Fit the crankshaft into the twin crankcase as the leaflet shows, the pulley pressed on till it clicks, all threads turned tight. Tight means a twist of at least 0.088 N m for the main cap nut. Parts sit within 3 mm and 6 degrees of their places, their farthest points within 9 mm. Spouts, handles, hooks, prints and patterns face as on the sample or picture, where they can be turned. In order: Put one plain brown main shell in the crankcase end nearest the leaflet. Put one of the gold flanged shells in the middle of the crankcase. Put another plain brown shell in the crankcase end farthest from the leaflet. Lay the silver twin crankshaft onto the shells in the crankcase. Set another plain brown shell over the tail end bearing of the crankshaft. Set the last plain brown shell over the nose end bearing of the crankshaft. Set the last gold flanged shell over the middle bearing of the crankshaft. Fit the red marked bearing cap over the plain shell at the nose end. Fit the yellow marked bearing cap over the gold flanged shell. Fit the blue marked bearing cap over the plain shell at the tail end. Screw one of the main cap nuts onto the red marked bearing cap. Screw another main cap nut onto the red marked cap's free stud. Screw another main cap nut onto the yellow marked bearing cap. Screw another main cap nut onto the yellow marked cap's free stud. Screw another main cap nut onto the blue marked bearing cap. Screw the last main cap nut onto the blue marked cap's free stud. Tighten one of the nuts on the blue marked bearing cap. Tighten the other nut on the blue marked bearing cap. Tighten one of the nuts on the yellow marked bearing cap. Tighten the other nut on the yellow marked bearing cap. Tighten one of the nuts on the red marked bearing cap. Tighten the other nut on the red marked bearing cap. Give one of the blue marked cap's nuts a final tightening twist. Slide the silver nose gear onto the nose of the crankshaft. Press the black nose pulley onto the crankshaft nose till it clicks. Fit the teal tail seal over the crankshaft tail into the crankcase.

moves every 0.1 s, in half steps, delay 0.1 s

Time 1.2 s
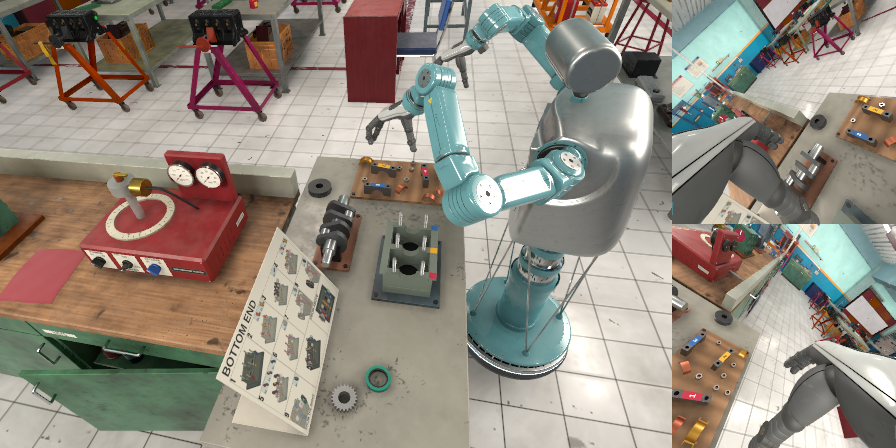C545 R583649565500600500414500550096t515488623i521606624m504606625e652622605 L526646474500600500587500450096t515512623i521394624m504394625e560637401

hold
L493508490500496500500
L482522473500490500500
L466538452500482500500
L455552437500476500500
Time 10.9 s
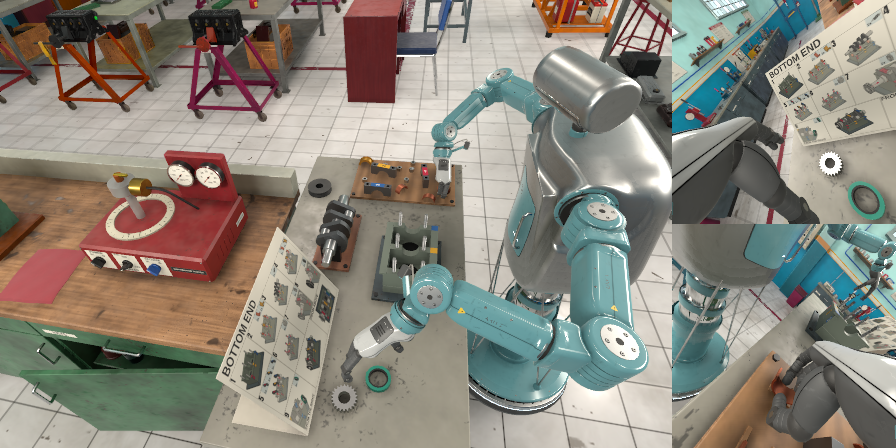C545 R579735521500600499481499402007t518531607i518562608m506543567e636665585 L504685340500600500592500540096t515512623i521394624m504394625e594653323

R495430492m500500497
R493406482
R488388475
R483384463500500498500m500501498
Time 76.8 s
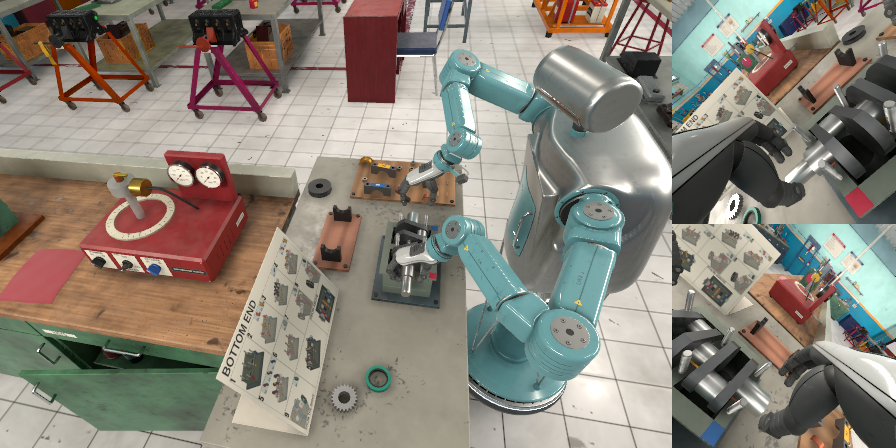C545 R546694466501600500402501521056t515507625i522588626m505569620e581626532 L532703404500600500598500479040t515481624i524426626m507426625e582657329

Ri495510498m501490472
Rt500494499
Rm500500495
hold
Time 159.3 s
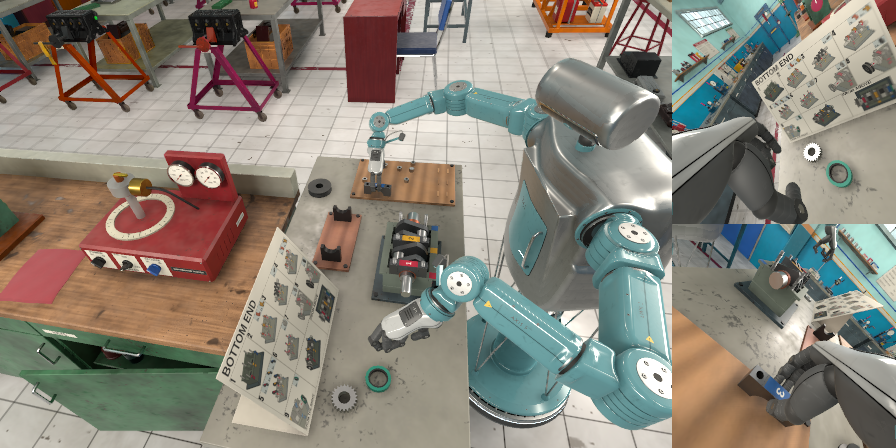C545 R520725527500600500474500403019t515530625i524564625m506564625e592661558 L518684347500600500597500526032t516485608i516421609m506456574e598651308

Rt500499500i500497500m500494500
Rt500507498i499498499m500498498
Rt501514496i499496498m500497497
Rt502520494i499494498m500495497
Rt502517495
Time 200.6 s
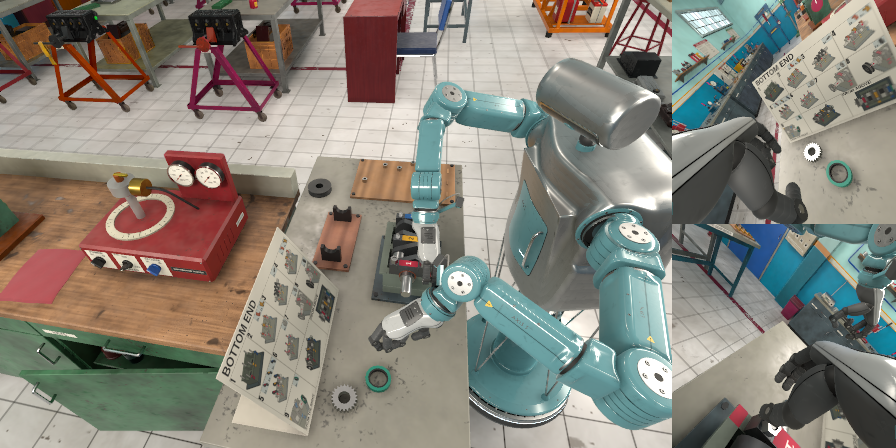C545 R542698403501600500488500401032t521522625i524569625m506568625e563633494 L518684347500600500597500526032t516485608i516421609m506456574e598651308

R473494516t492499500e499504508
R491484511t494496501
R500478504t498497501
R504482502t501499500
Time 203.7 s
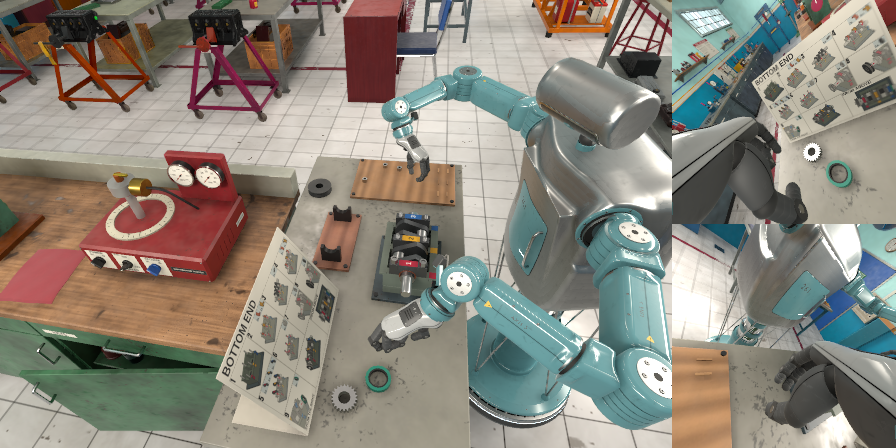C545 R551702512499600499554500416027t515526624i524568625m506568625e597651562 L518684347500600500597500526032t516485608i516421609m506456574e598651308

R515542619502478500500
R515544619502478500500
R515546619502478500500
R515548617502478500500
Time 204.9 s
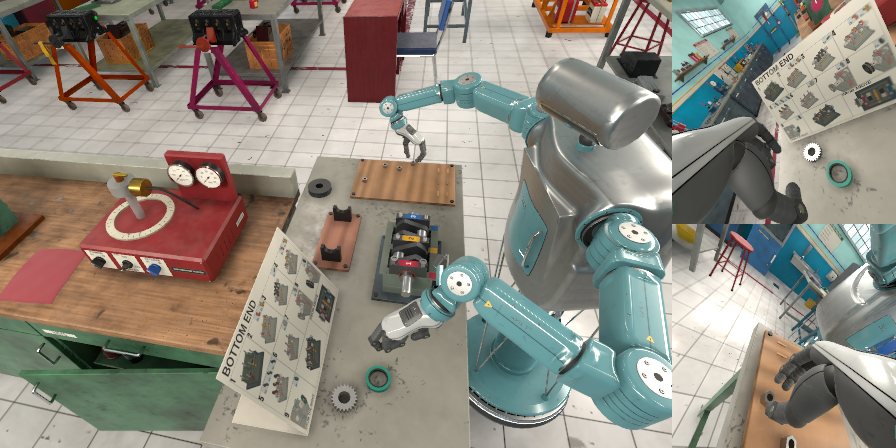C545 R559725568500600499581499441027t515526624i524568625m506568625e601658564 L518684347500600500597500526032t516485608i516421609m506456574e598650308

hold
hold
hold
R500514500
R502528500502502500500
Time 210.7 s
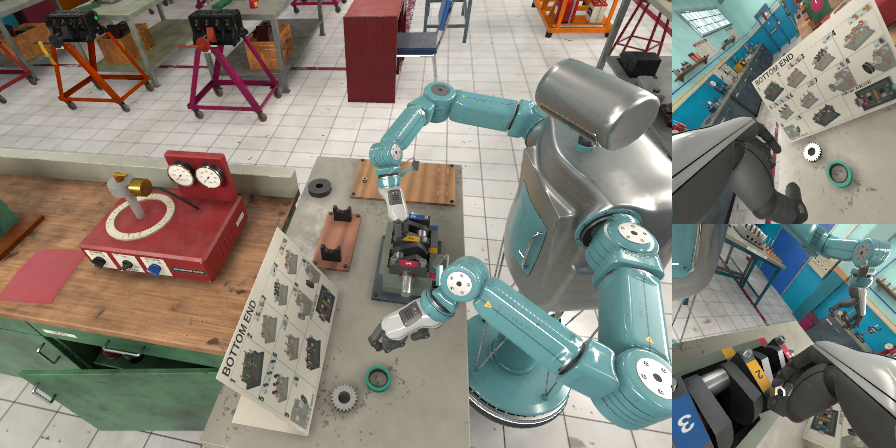C545 R528697439500600500508500400010t516533624i524558625m506559625e564643520 L518684347500600500597500526032t516485608i516421609m506456574e598651308

R500500500500560500500
R500500500500558500500
R500500500500548500500
R500502500500532500500
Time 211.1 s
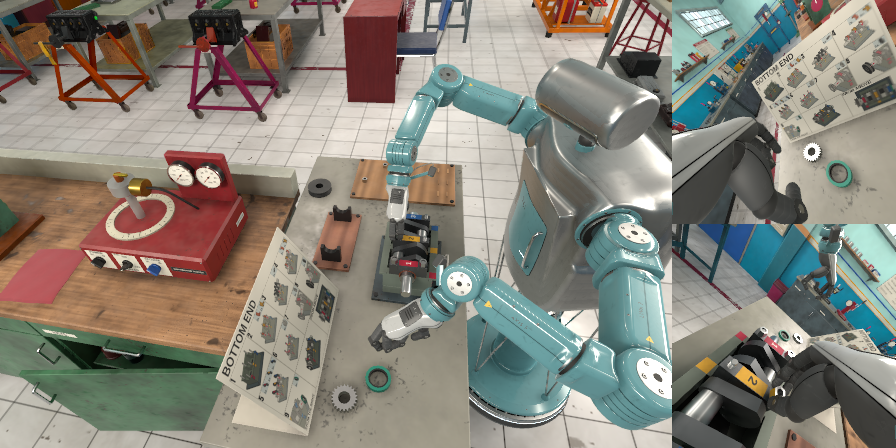C545 R528697439500600500467500405010t516533624i524558625m506559625e568632523 L518684347500600500597500526032t516485608i516421609m506456574e598651308

R500500500500520500500
R500500500500510500500
R500500500500504500500t499511497m500495498
R500500500500502500500
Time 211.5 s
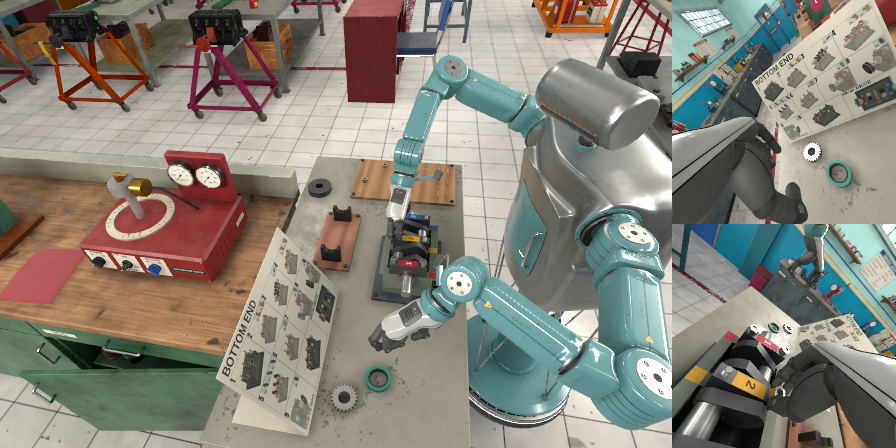C545 R528697439500600500455500411010t516533624i524558625m506559625e570626521 L518684347500600500597500526032t516485608i516421609m506456574e598651308

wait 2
Rt500508498i499497499m500496499
R498500498t500503500i500499500m500499500
R498500496t500499500i500501500m500501500
R498500494t500499500i500501500
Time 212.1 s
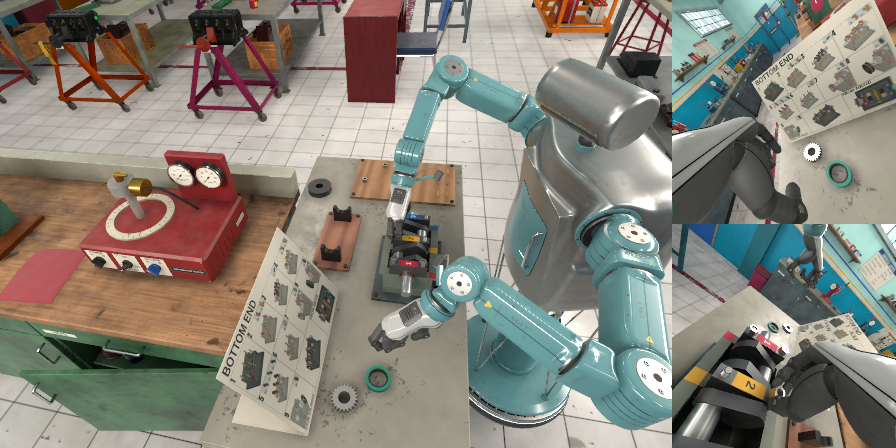C545 R528697439500600500455500411011t516533625i524558626m506559625e570625521 L518684347500600500597500526032t516485608i516421609m506456574e598651308

R495500492t500499500i500502500m500502500e499494490
R495498488t500499499i500503500m500503500
R503498480t500497499i500507500m500506500
R510500473t500497499i500508500m500507500
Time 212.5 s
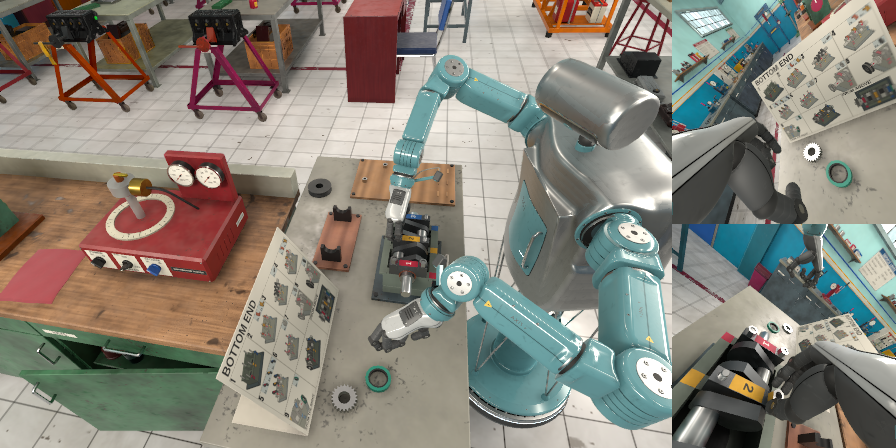C545 R527697438500600500455500411019t516527625i524560626m506561625e570625519 L518684347500600500597500526032t516485608i516421609m506456574e598651308

R504500468t500499499
R492500469t500502499
R491500481
Rt498504499
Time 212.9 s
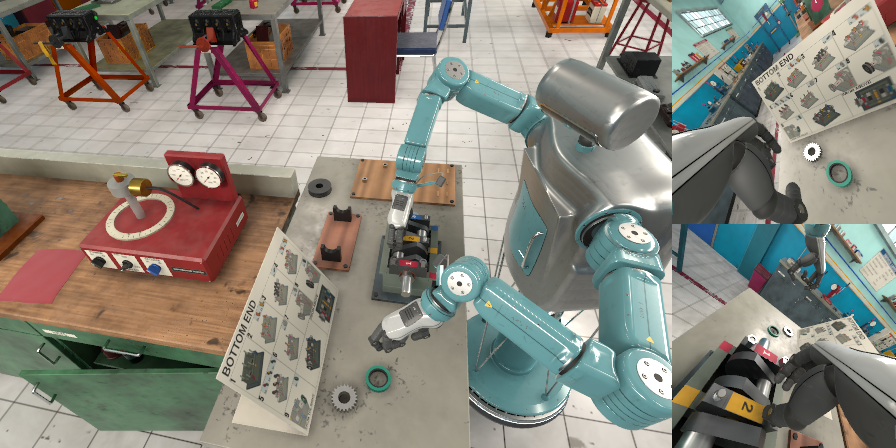C545 R528697432500600500455500411032t517521625i524568626m506568625e568624514 L518684347500600500597500526032t516485608i516421609m506456574e598651308

hold
Rt497502499
R496500500
R486500499t497501500
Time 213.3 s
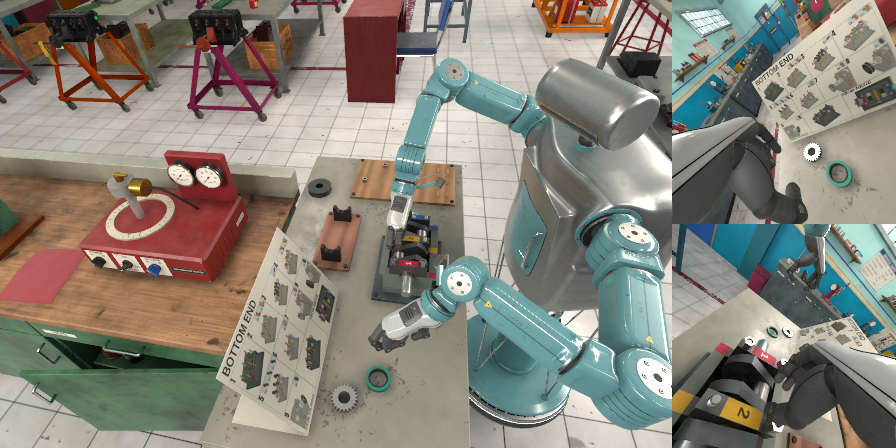C545 R527697431500600500455500411029t517525624i524568626m506568625e568625513 L518684347500600500597500526032t516485608i516421609m506456574e598651308

R474500502t496501500
R471502512500500500500
R478502526t495497501
R494502532t497495501
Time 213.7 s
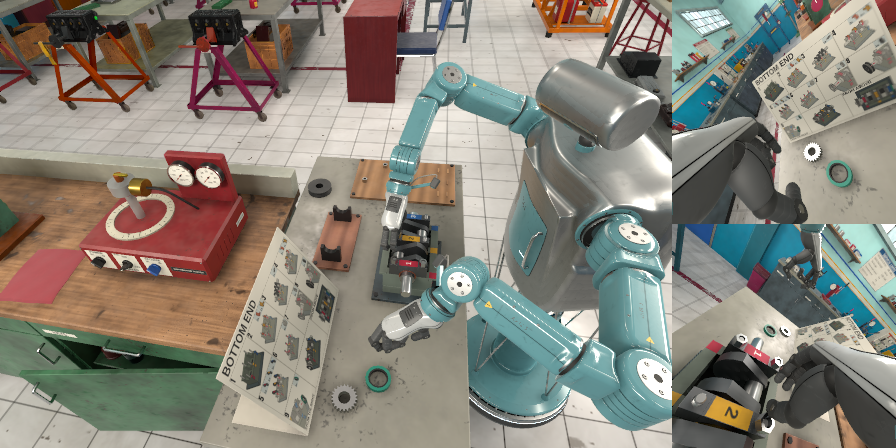C545 R523697431500600500455500411024t515529623i524568626m506568625e567627513 L518684347500600500597500526032t516485608i516421609m506456574e598651308

R510502531
R523502518t501495501e511484517
R530502506t502496501e513476509
R529500488t503497501e508478493
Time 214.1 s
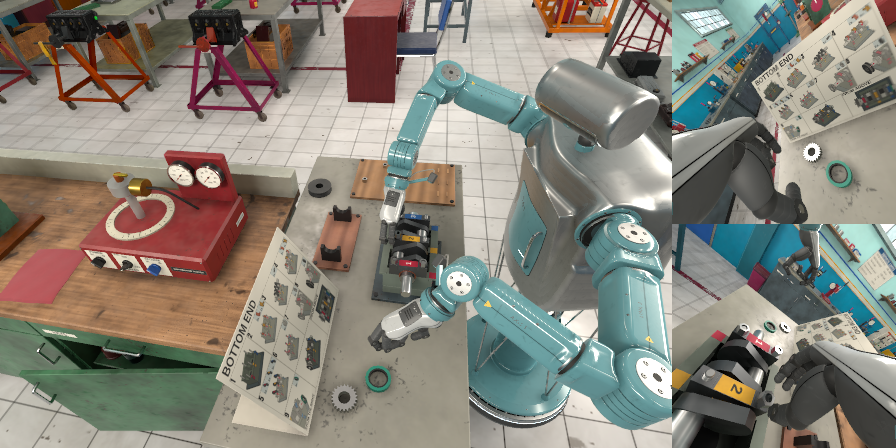C545 R524697437500600500455500411029t511525624i524568626m506568625e568627519 L518684347500600500597500526032t516485608i516421609m506456574e598651308

R518500477t503499501
R504500470t503501500
R490500471t503503500
R476500480t501505499
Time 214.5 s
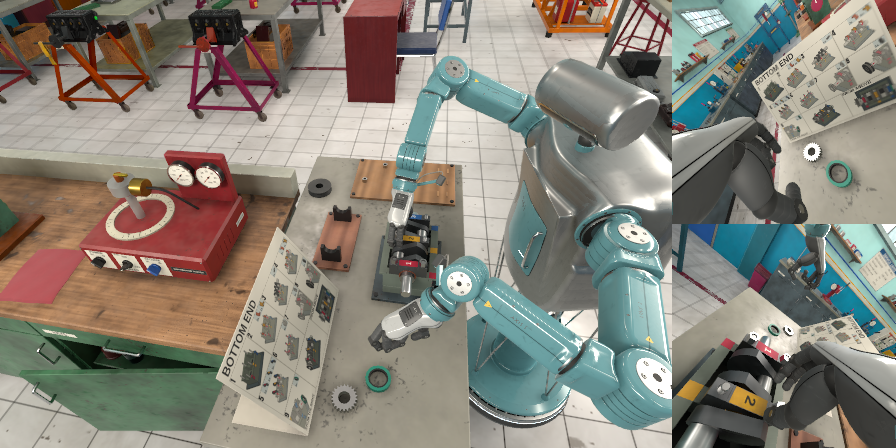C545 R528698433500600500455500411034t515519625i524568626m506568625e569624516 L518684347500600500597500526032t516485608i516421609m506456574e598651308

R468500494t499506499
R469502512t497506499
R476502528t494502500
R492504535t494498500
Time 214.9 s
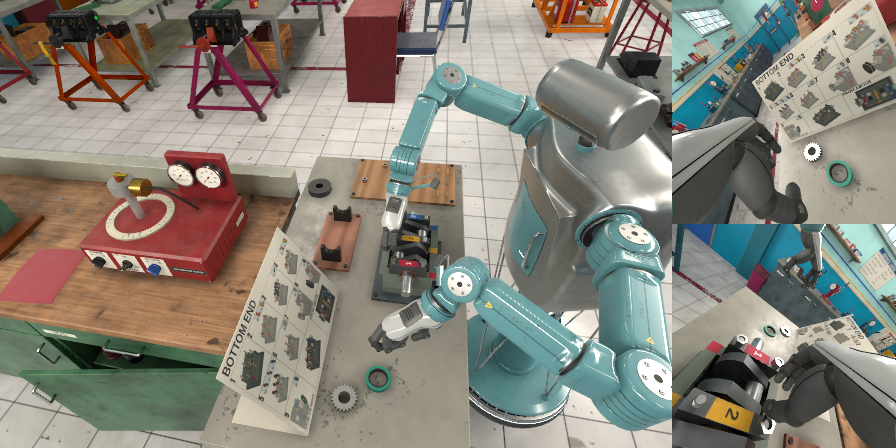C545 R523697431500600500454500411025t519528624i524568626m506568625e567628513 L518684347500600500597500526032t516485608i516421609m506456574e598651308

R510504533
R526504522t498494501e513480519
R531502508t501494501e513474507
R529500488t502495501e506482494
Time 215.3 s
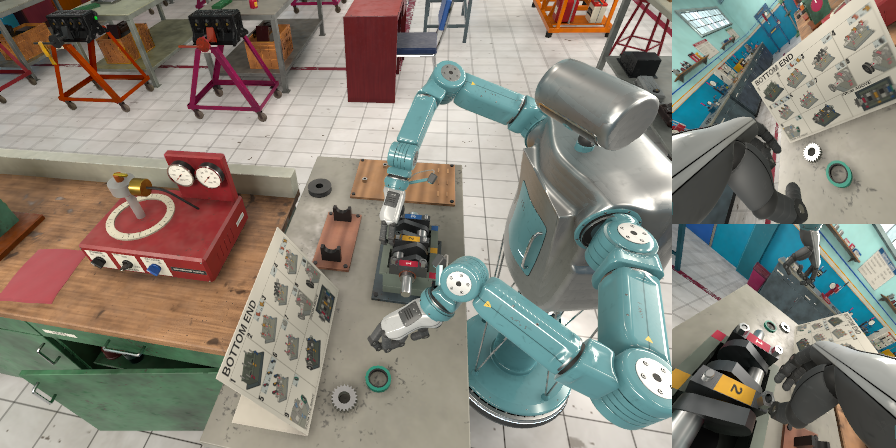C545 R524698437500600500455500411026t511527624i524568626m506568625e568627518 L518684347500600500597500526032t516485608i516421609m506456574e598651308

R520500476t504498500e501486482
R504500470t504500500e494496474
R490500471t504503500
R476500480t502505500
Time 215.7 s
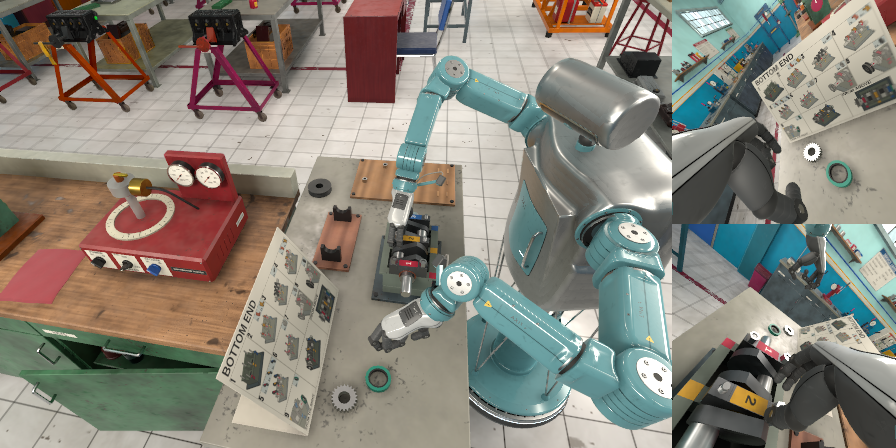C545 R529698433500600500455500411034t515519625i524568626m506568625e569624515 L518684347500600500597500526032t516485608i516421609m506456574e598651308

R468500494t500506499
R469502512t497505499
R476502528t494502499
R492502535t494498500
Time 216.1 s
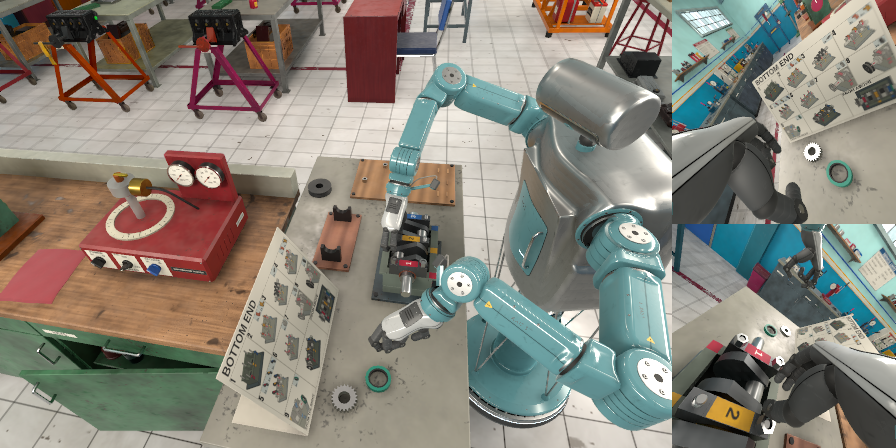C545 R523698431500600499455500411026t520528624i524568626m506568625e567628513 L518684347500600500597500526032t516485608i516421609m506456574e598651308

R510504533t495495501
R526504522t498493502
R533502508t500493502e513476509
R529500490t503495501
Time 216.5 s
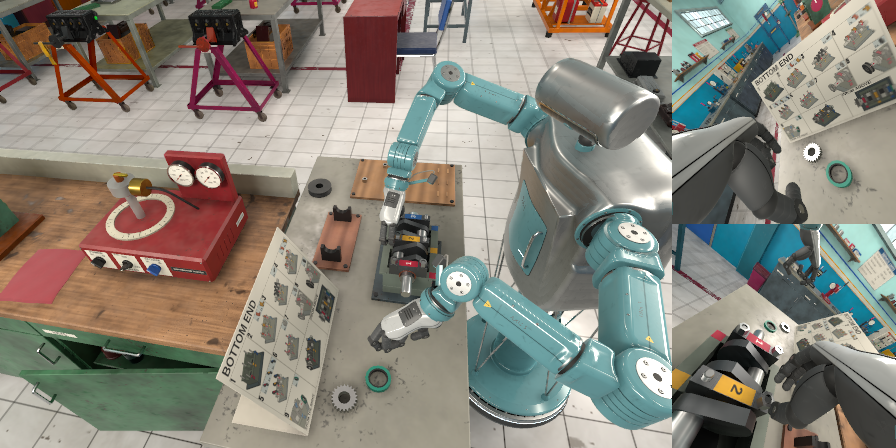C545 R524698437500600500455500411027t511527624i524568626m506568625e568628519 L518684347500600500597500526032t516485608i516421609m506456574e598651308

R520500476t504498500
R504500470t504501500
R490502471t505504500
R476502480t504507499
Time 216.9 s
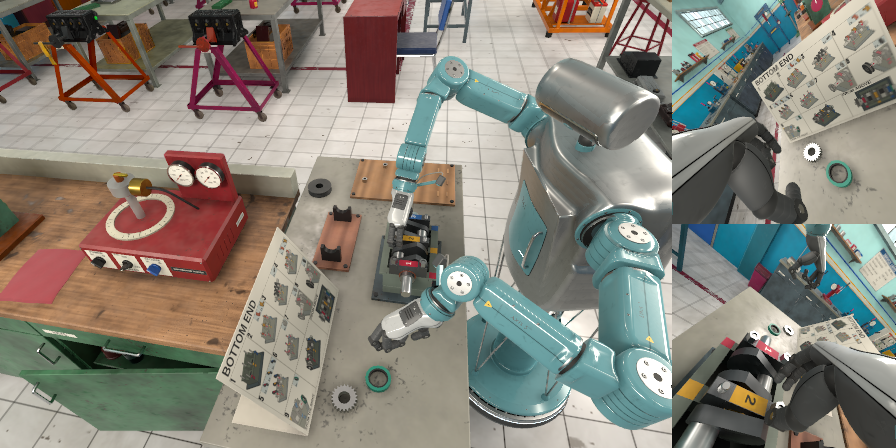C545 R528698433500600500455500411036t513518625i524568626m506568625e569624516 L518684347500600500597500526032t516485608i516421609m506456574e598651308

R468500494t500507499
R469500512t497506499
R476502526
R492504535t495498500
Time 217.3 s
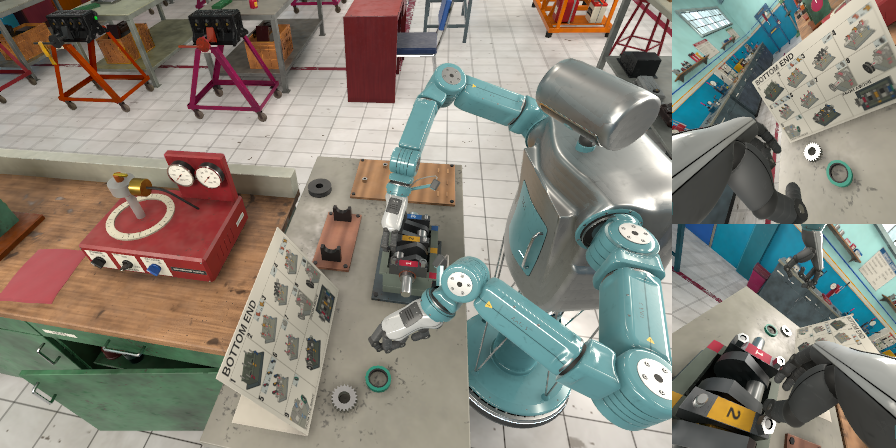C545 R524698431500600500455500411025t520528624i524568626m506568625e567628513 L518684347500600500597500526032t516485608i516421609m506456574e598651308

R508504533t496495501
R524504524t498492501e512486521
R533504510t500490502e511480509
R534504494t503488502e508478495
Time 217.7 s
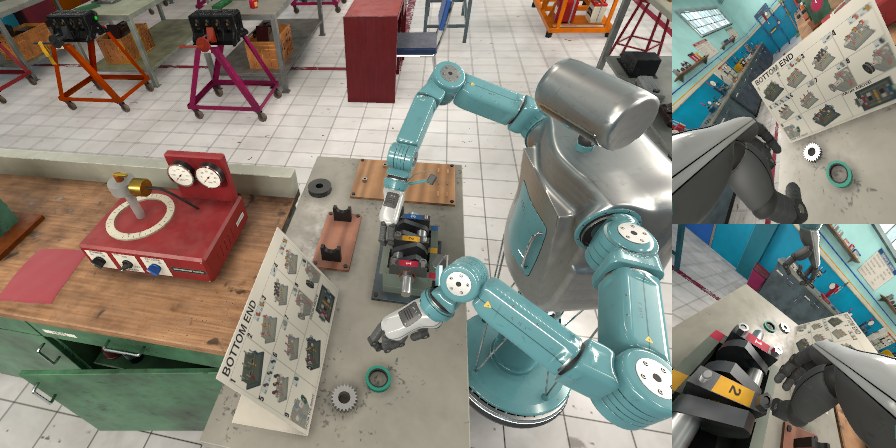C545 R524698437499600499455499411021t511533622i524568626m506568625e568628518 L518684347500600500597500526032t516485608i516421609m506456574e598651308

R528504478t509489503
R510500469t510496501
R492500471t508501501
R480502477t509506500
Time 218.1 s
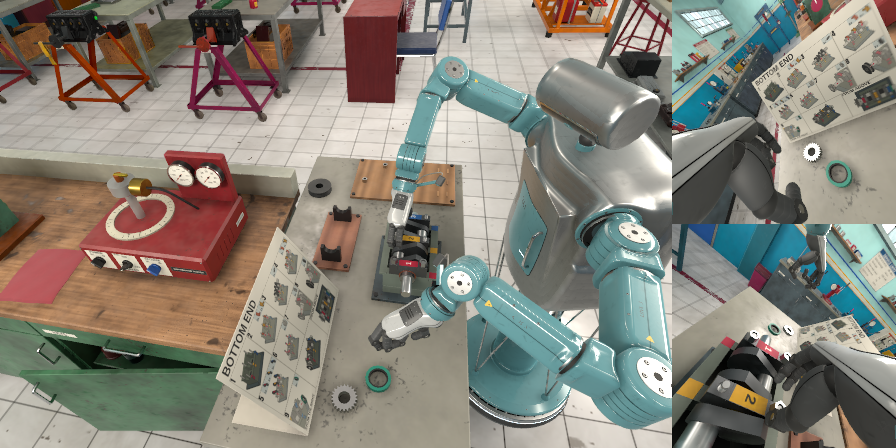C545 R528698434499600500455500411038t510515625i524568626m506568625e569625516 L518684347500600500597500526032t516485608i516421609m506456574e598651308

R471502486t509513500
R468502500t507520499
R471500512t503526498
R479492512t499530497
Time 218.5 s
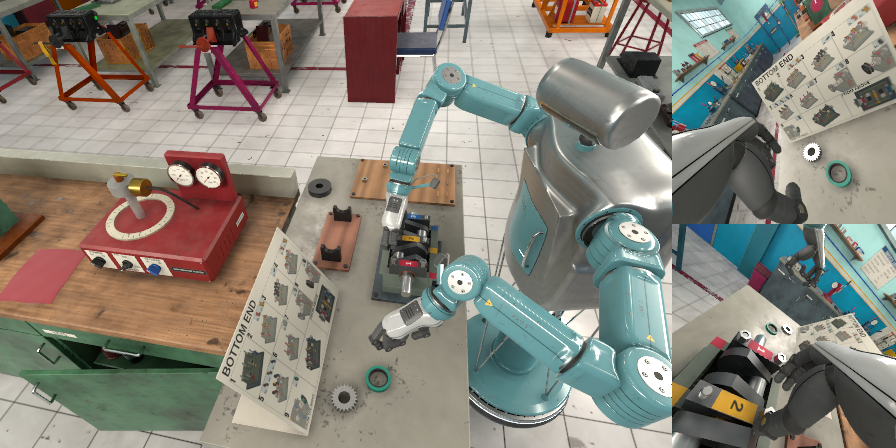C545 R524698432501600501455501411049t522504625i524568626m506568625e567628514 L518684347500600500597500526032t516485608i516421609m506456574e598651308

R484482503t497532496
R488476497t495533495
R491474493t493534494
R493480492t492536493
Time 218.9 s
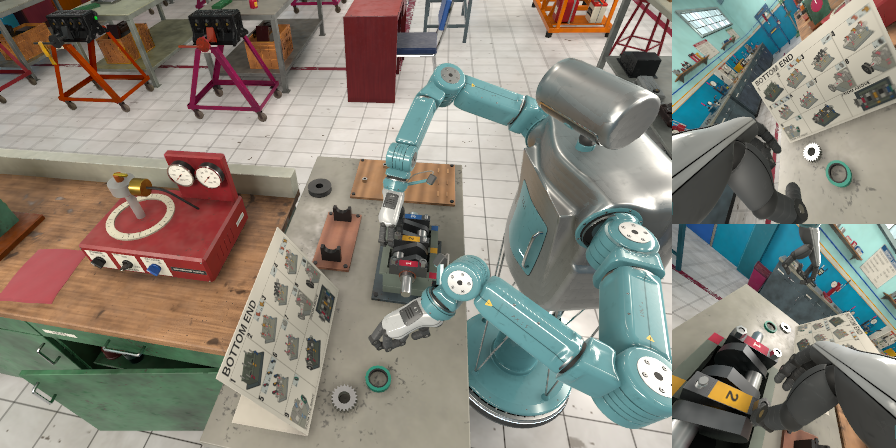C545 R523696435501600500454501411043t526510625i524568626m506568625e567629516 L518684348500600500597500526032t516485608i516421609m506456574e598651308

Rt493509498
Rt495489503
Rt497484505
Rt499488503
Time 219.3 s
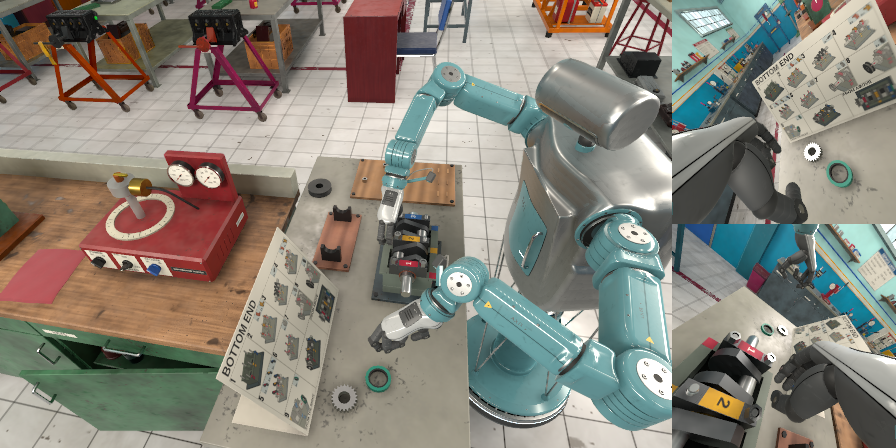C545 R522694434500600500455500411016t516538622i524568626m506568625e567628516 L518684347500600500597500526032t516485608i516421609m506456574e598651308

hold
Rt500497500
R500500500
R500498502t499500500i500499500m500499500
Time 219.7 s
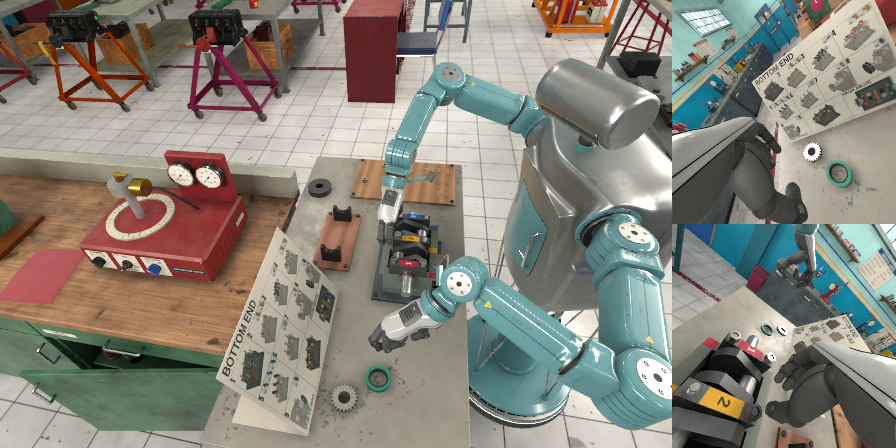C545 R522694434500600500455500411027t515526624i524568626m506568625e567628516 L518684347500600500597500526032t516485608i516421609m506456574e598651308

R503488520t500501500e509488515
R507478548t500501500e519486543
R514476583500498500500e531492574
R520484609e543500595
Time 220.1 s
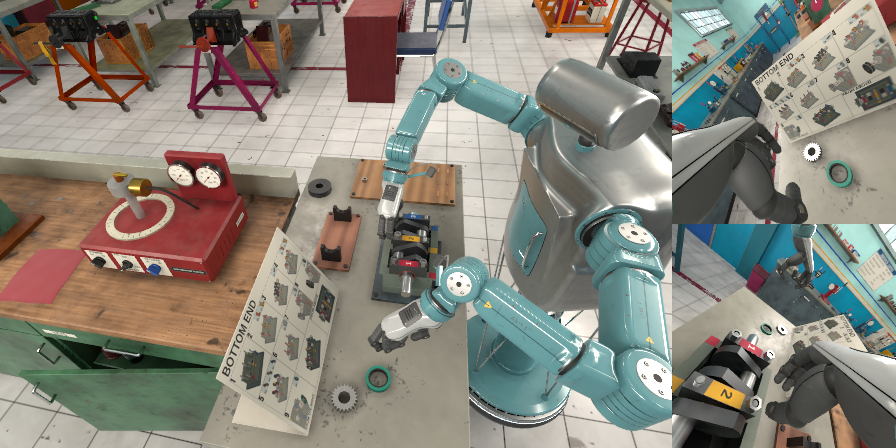C545 R523692438500600500455500411026t515526624i524567626m506567625e569626520 L518684347500600500597500526032t516485608i516421609m506456574e598651308

R521496625e552514605
R523504629500498500500e557522600
R523516629
R523520627502496498500
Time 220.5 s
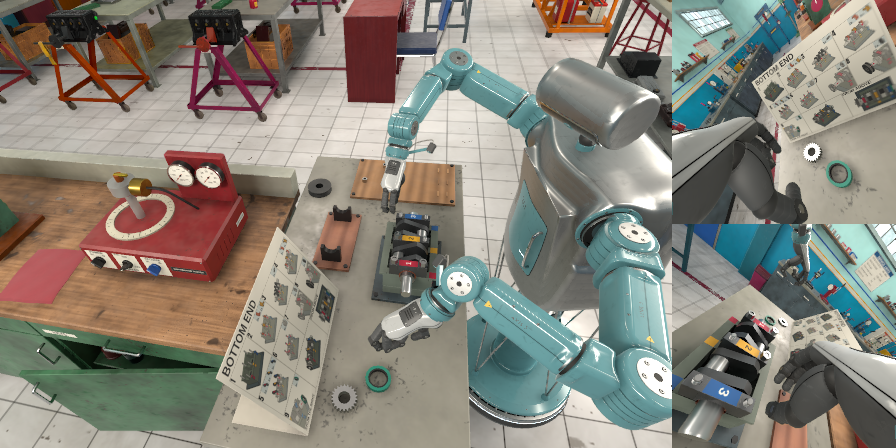C545 R527690464499600499456499410026t515526624i524567626m506567625e580628541 L518684347500600500597500526032t516485608i516421609m506456574e598651308

R523526625
R523528625e569540565
R523532625500498500500e570534555
R521534625
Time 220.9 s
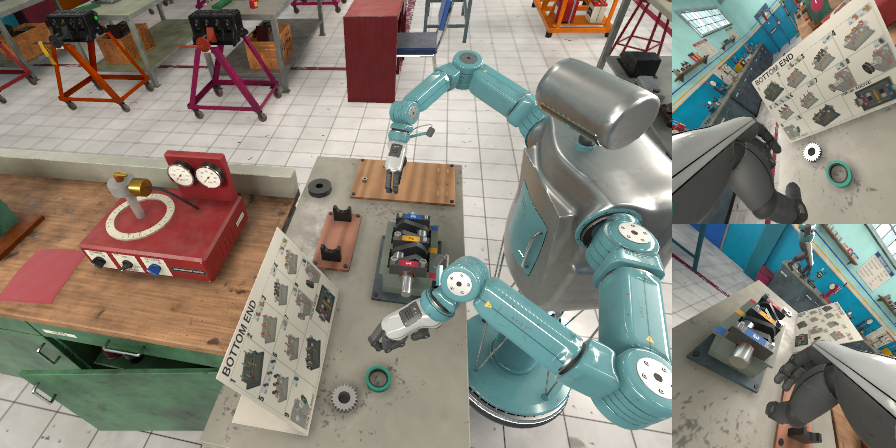C545 R531694487500600500457500410026t515526624i524567626m506567625e595638558 L518684347500600500597500526032t516485608i516421609m506456574e598651308

R521538623502498500500
R521540621502498498500
R521542621
R521546621502498500500
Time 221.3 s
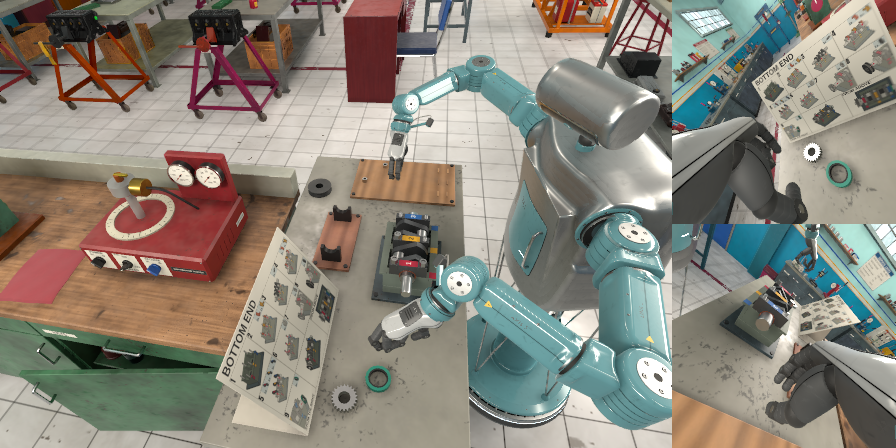C545 R537703517500600500459499409026t515526624i524567626m506567625e609646567 L518684347500600500597500526032t516485608i516421609m506456574e598651308

R521550619502496500500
R520554615e519516507
R520558611e508510503
R517558603502498500500
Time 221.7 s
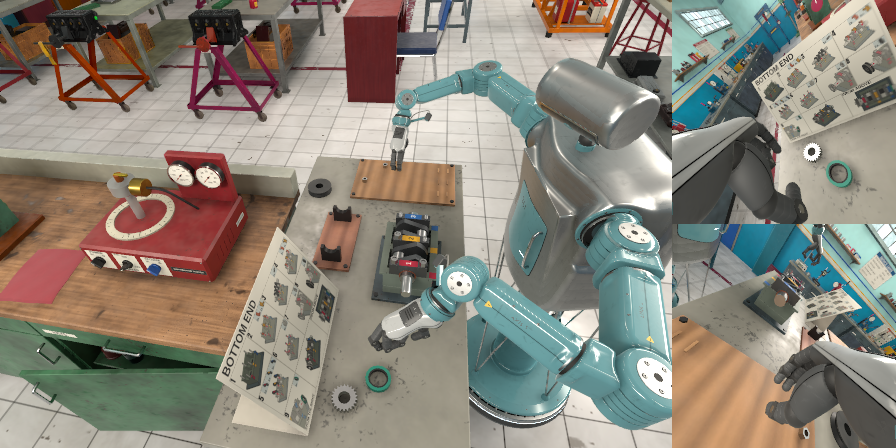C545 R541712539500600500460500408026t515526624i524567626m506567625e617652570 L518684347500600500597500526032t516485608i516421609m506456574e598650308

R514550579
R508538552
R504520526
hold
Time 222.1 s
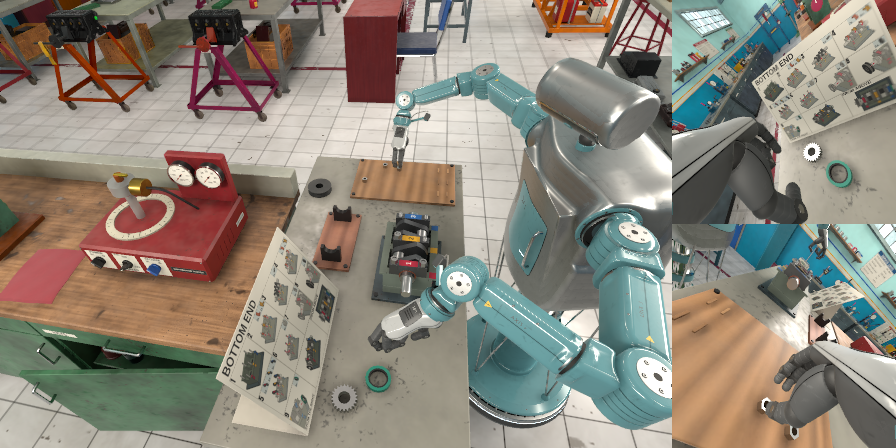C545 R544724560500600500461500408026t515526624i524567626m506567625e616654570 L518684347500600500597500526032t516485608i516421609m506456574e598650308

R500500500500500500500
hold
hold
R500514500
R500526498500498500500
